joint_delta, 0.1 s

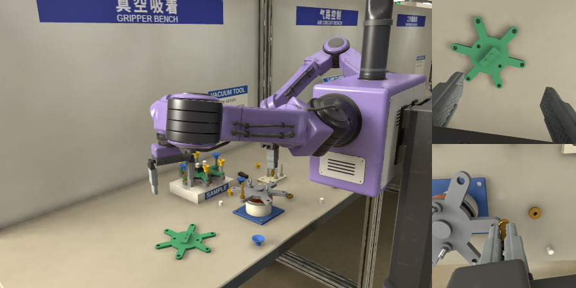R joints 122 28 51 120 -55 -68 91, 396 -89 147, 0 0 -100, 10 -100 0, 8. L joints 128 72 49 114 -52 -97 44, 449 337 197, 0 0 -100, 40 92 0, 94. Torso joints 836. Base. Camera -254 926 585, 64 -71 -29, -75 -67 -3

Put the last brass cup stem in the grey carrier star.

R496473506513490518532492 L500499500500501500501500 B500500500
